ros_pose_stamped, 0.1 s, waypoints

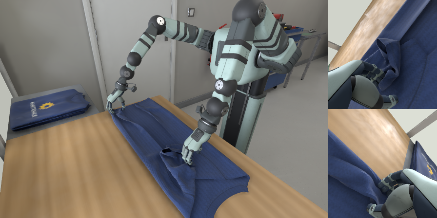R 626 -233 27, -15 3 -99, 98 -16 -15, 38, tips 13 14 104, 18 65 105, 3 65 105, -10 65 102. L 514 217 30, -13 0 -99, -99 -1 13, 39, tips 13 -14 104, 17 -65 106, 3 -65 106, -10 -65 102. Base. Camera 864 553 517, -47 -71 -52, -84 55 0
right_pose: {position: {x: 0.6258, y: -0.2335, z: 0.0268}, orientation: {x: -0.759, y: -0.647, z: 0.048, w: 0.057}}
right_gripper: {position: 0.0383}
right_thumb: {thumb_x: 0.0127, thumb_y: 0.0140, thumb_z: 0.1042}
right_index: {index_x: 0.0178, index_y: 0.0648, index_z: 0.1053}
right_middle: {middle_x: 0.0032, middle_y: 0.0650, middle_z: 0.1051}
right_ring: {ring_x: -0.0104, ring_y: 0.0650, ring_z: 0.1020}
left_pose: {position: {x: 0.5139, y: 0.2166, z: 0.0299}, orientation: {x: 0.707, y: -0.704, z: -0.047, w: 0.044}}
left_gripper: {position: 0.0385}
left_thumb: {thumb_x: 0.0128, thumb_y: -0.0137, thumb_z: 0.1044}
left_index: {index_x: 0.0175, index_y: -0.0647, index_z: 0.1056}
left_middle: {middle_x: 0.0030, middle_y: -0.0650, middle_z: 0.1056}
left_ring: {ring_x: -0.0104, ring_y: -0.0649, ring_z: 0.1023}
base: {forward: 0.0000, left: 0.0000, turn_left: 0.000}

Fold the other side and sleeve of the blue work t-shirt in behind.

right_pose: {position: {x: 0.6250, y: -0.2341, z: 0.0260}, orientation: {x: -0.739, y: -0.665, z: 0.069, w: 0.078}}
right_gripper: {position: 0.0382}
right_thumb: {thumb_x: 0.0127, thumb_y: 0.0142, thumb_z: 0.1043}
right_index: {index_x: 0.0170, index_y: 0.0651, index_z: 0.1048}
right_middle: {middle_x: 0.0037, middle_y: 0.0653, middle_z: 0.1048}
right_ring: {ring_x: -0.0102, ring_y: 0.0651, ring_z: 0.1019}
left_pose: {position: {x: 0.5133, y: 0.2169, z: 0.0283}, orientation: {x: 0.706, y: -0.702, z: -0.069, w: 0.066}}
left_thumb: {thumb_x: 0.0128, thumb_y: -0.0131, thumb_z: 0.1046}
left_index: {index_x: 0.0172, index_y: -0.0644, index_z: 0.1058}
left_ring: {ring_x: -0.0101, ring_y: -0.0644, ring_z: 0.1021}
base: {forward: -0.0003, left: 0.0000, turn_left: 0.000}
